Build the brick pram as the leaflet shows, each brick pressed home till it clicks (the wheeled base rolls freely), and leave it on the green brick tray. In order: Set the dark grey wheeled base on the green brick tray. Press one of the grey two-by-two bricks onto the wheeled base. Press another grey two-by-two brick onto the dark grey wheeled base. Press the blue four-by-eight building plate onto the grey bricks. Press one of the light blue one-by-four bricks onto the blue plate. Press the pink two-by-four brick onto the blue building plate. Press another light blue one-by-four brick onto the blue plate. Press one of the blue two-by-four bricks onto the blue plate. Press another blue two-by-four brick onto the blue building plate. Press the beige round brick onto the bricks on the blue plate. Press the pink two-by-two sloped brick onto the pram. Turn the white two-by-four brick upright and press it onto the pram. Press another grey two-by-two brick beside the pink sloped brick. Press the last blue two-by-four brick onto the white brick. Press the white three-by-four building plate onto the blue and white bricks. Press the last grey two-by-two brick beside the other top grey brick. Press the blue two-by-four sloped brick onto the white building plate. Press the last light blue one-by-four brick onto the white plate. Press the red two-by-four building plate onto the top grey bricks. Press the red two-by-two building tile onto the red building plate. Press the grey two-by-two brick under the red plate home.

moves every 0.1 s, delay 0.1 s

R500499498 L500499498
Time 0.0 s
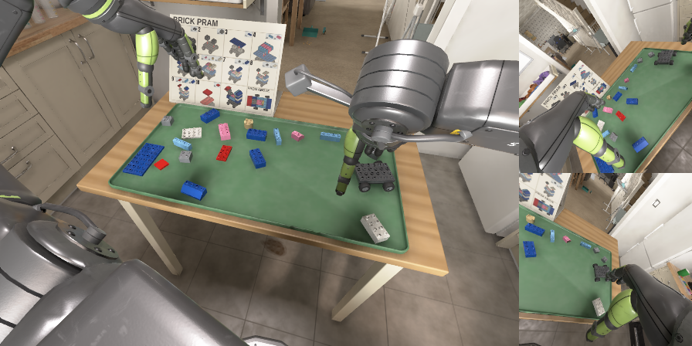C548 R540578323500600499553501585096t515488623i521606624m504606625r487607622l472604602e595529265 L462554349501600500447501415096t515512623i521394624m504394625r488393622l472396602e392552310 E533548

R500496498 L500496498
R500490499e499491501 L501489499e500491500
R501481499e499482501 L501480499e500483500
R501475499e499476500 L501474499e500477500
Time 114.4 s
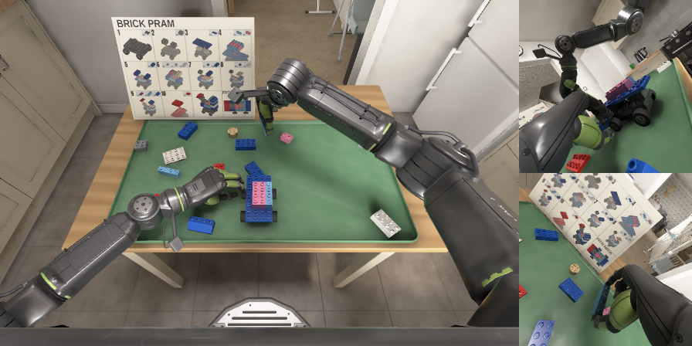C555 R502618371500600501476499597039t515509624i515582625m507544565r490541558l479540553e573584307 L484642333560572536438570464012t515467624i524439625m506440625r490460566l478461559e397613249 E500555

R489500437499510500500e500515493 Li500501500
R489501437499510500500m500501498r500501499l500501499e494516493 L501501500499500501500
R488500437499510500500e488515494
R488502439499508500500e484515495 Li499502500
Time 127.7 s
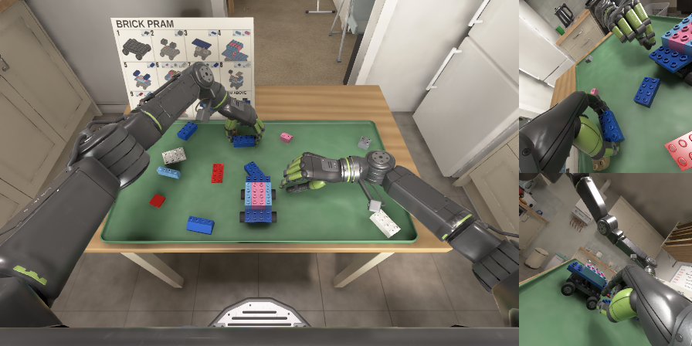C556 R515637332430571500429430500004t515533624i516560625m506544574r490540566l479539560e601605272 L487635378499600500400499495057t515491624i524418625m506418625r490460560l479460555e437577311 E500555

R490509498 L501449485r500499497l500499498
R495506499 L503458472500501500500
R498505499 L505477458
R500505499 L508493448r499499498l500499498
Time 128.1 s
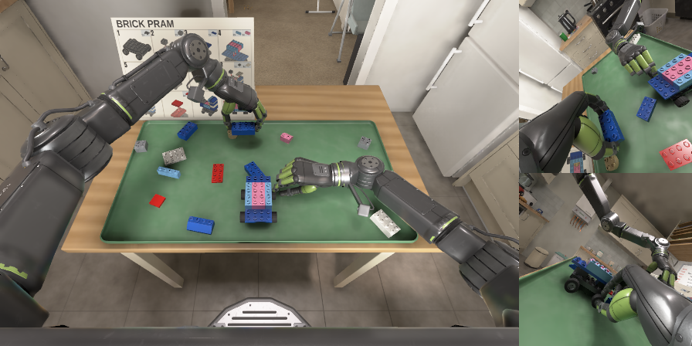C556 R513641332430571500429430500004t515533624i516560625m506544574r490540566l479539560e598607272 L488619368499600501400499495057t515491624i524418625m506418625r490459558l479460553e422575308 E500555

R500504499 L509499442499501499500e467510484
R499504499 L510499439
Ri500499500 L510499438499501500500r500498499
Ri500498500 L510499439
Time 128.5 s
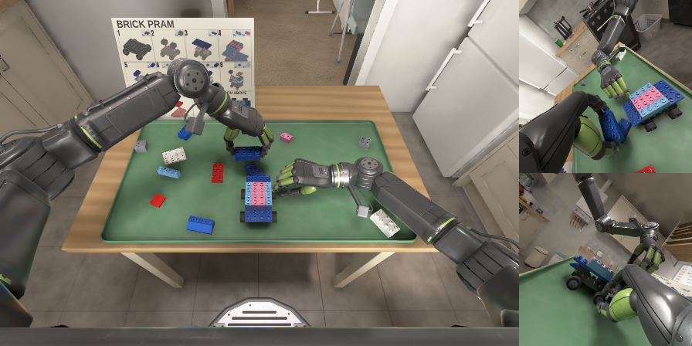C555 R513641333429571500429429500005t515533624i515562625m506544574r490540566l479539560e598608273 L493618343499600500400499496057t515491624i524418625m506418625r490458556l478459551e408579301 E500555

L509499439
L509500440499501499500
Ri501497500 L508502446
Ri501496500 L506505456
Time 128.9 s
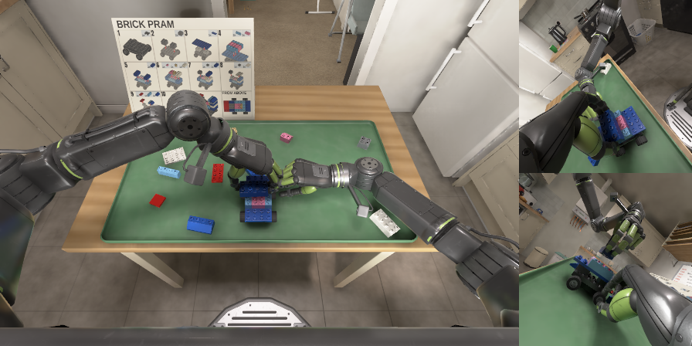C555 R513641333429571500429429500005t515533625i515562626m506544574r490540566l479539560e598608273 L497619318500600500400500497057t515491624i524418625m506418625r490457556l478459551e403582296 E500555

L504509474
Ri500496499 L501511490
L500507498
Ri500496499
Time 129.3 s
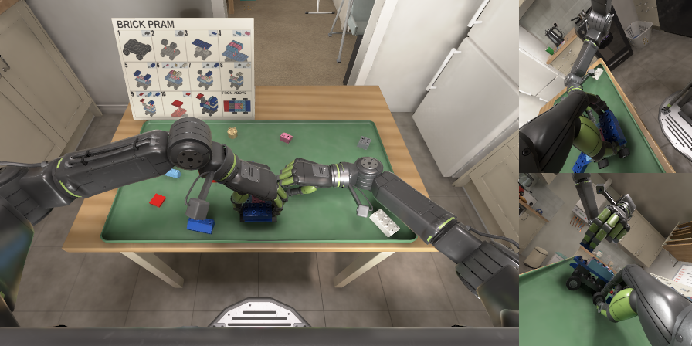C555 R513641333429571500429429500005t515533625i515561626m506544574r490540566l479539560e597608273 L498623311500600499400500497057t515491624i524418625m506418625r490457556l478459551e402585295 E500555

hold
R499503498i501496499
hold
Ri501495498
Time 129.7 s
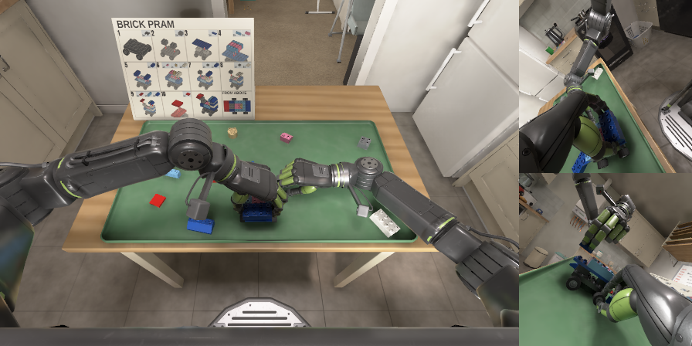C555 R513641333429571500429429500004t515533625i516561626m506544574r490540566l479539560e597608273 L498623311500600499400500497057t515491624i524418625m506418625r490457556l478459551e402585295 E500555

hold
hold
Ri500495499
hold
hold
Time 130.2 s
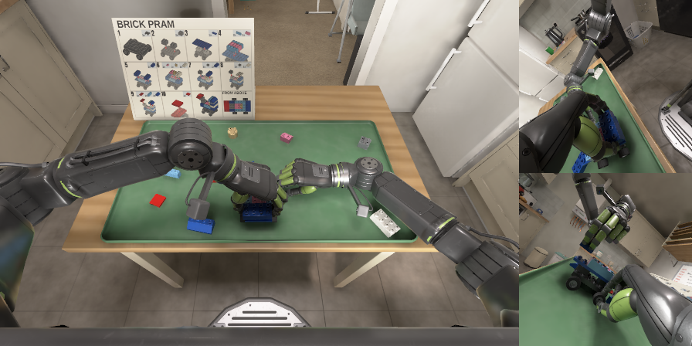C555 R513641333429571500429429500004t515533625i515561625m506544574r490540566l479539560e598608273 L498623311500600499400500498057t515491624i524418625m506418625r490457556l478459551e402585295 E500555

hold
Ri501494499 L500500500
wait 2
L499499500
L500501502500502500500
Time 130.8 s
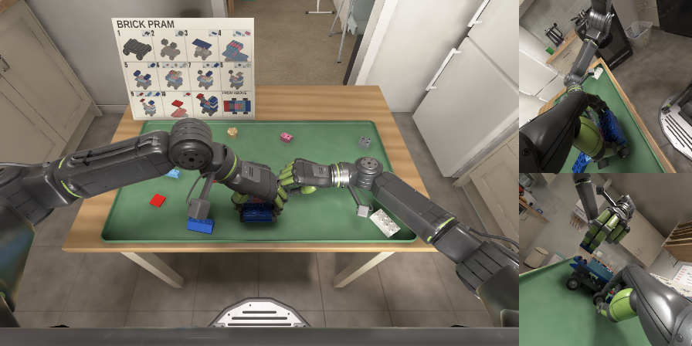C555 R513641333429571500429429500004t515533625i516561626m506544574r490540566l479539560e598608273 L499623312500600499400500498057t515491624i524418625m506418625r490457556l478459551e402585295 E500555

L501503503500503500500t503464493i498518498m500519495
L501506502e500499501
Ri500494498 L500509501
L499509501
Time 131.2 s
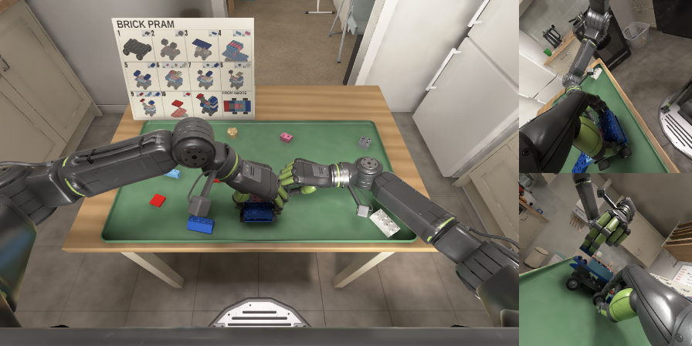C555 R513641333429571500429429500004t515533625i516561626m506544574r490540566l479539560e597608273 L499625313500600499400500500057t515491624i524418626m507418625r490457556l478459551e403585295 E500555

L499507502
L500505502
L500503500500500499500
L500501500
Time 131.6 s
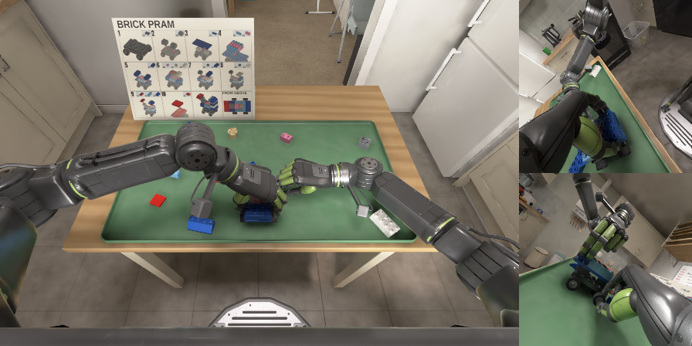C555 R513641333429571500429429500004t515533625i515561625m506544574r490540566l479539560e598608273 L499628314500600499400500500057t516491624i524418626m507419625r490457556l478459551e403586295 E500555

hold
hold
hold
hold
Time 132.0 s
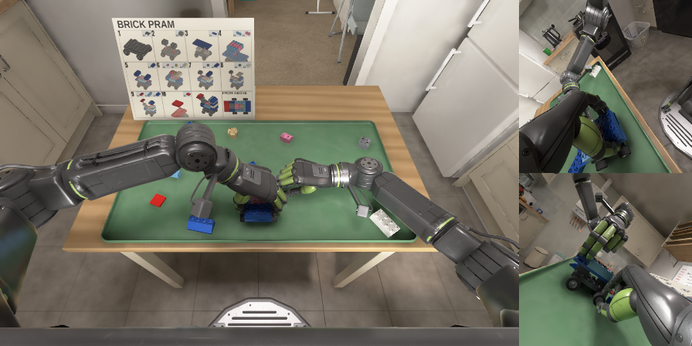C555 R513641333429571500429429500004t515533625i515561625m506544574r490540566l479539560e598608273 L499628314500600499400500500057t516491624i524418626m507419625r490457556l478459551e403586295 E500555

Ri501494498 L501500499
hold
L501499499500501500500
L501500499
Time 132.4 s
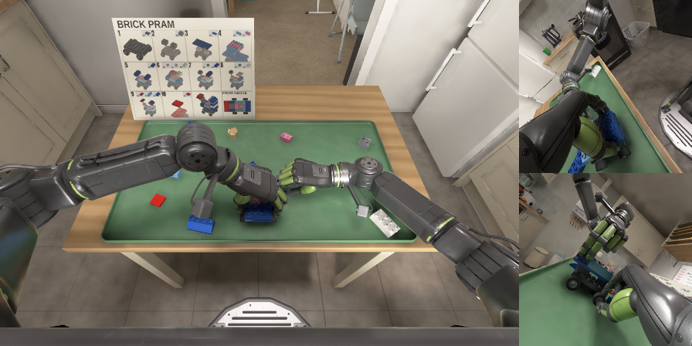C555 R513641333429571500429429500004t515533625i516560625m506544574r490540566l479539560e598608273 L499628314500600499400500501057t516491625i524418626m507419625r490457556l478459551e404586295 E500555

L500502499
Ri501493499 L500504499
L500507499
L499510499
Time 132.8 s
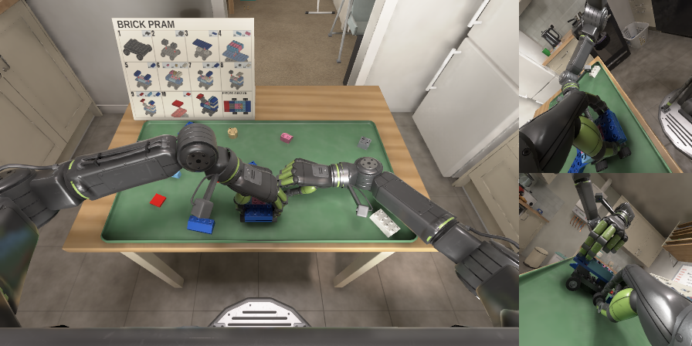C555 R513641333429571500429429500004t515533625i516560626m506544574r490540566l479539560e598608273 L499629314500600500400500501057t516491624i523419626m507419625r490457556l478459551e404587295 E500555

L499510500
L499509500500499500500
Ri501494498
hold
